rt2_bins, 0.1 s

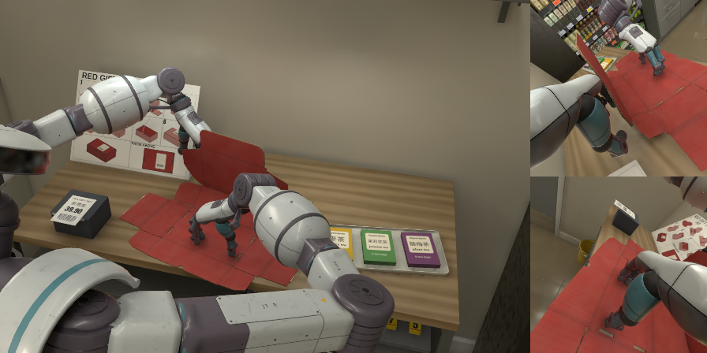R 663 -46 23, 4 0 -100, -1 100 0, 85, tips 21 5 154, 30 111 155, 6 111 154. L 858 137 113, -1 1 -100, 9 100 1, 39, tips 20 -19 142, 21 -102 148, 9 -55 93. Base. Camera -255 -677 1057, 72 38 -59, 48 -88 2

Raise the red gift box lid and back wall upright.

0 128 128 128 128 128 128 103 130 132 128 127 125 128 128 126 128 131 126 116 128 128 121 171 129 128 128 128 128 128 128 128 128 128 128 128
